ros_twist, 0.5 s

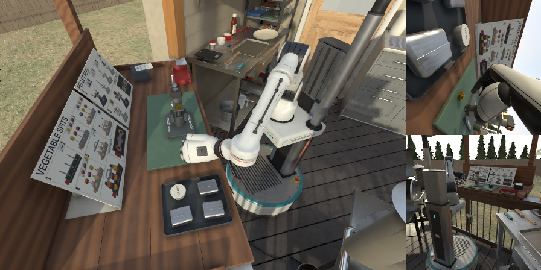R 668 174 1009, -11 -76 -64, 99 -16 1, 21, tips 21 37 176, 22 97 178, 9 62 105, -14 57 93, -30 55 84. Base. Camera 819 696 1649, -25 -66 -71, -94 35 0

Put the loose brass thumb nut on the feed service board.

twist: {linear: {x: -0.004, y: 0.008, z: -0.015}, angular: {x: -0.36, y: 0.00, z: 0.48}}
gripper: {position: 0.021}
thumb: {thumb_x: 0.000, thumb_y: -0.005, thumb_z: 0.000}
index: {index_x: -0.002, index_y: 0.003, index_z: 0.001}
middle: {middle_x: 0.002, middle_y: 0.000, middle_z: 0.001}
ring: {ring_x: 0.001, ring_y: 0.000, ring_z: 0.003}
little: {little_x: 0.002, little_y: 0.000, little_z: 0.002}
cmd_vel: {linear: {x: 0.000, y: 0.000}, angular: {z: 0.000}}
